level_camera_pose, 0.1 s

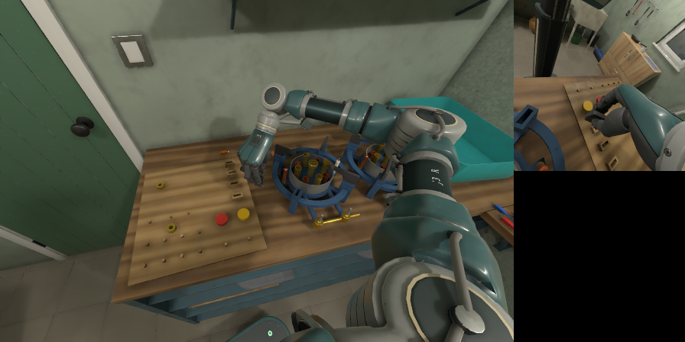R 2 441 369, -1 100 -7, -58 -6 -81, 3, tips 14 36 124, 24 53 126, 7 56 125, -10 42 56, -22 42 51. Base. Head -28 48. Camera 582, 0 75 67, 100 0 0
R500610342499600493442494419003t500500500i500500500m500500500r500500500l500500500 B500500500 E500500

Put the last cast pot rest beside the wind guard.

R506608341496600492421492439000t502515495i497492497m499493497r500499501l501500500
